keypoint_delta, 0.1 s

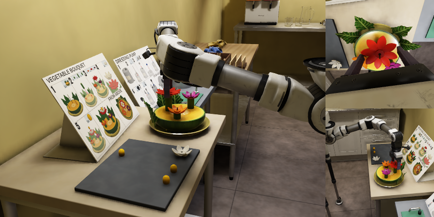R 13 350 1162, 0 100 2, 12 -2 99, 94. Base. Camera 494, -1 34 94, 100 2 0

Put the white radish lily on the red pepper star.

R500484498 B500500500
